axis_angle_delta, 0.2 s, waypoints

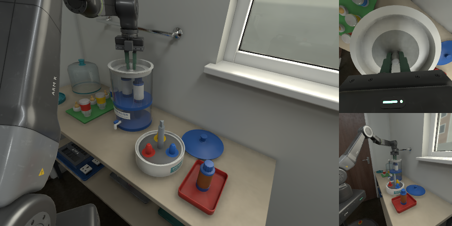R 367 578 1038, 0 0 -100, 94 -34 0, 17. Base. Camera 230 -166 1297, 35 76 -55, 93 -37 8

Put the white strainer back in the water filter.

position: 0.0 0.0 -1.1; gripper: 0.0
base: 0.1 0.0 0.0
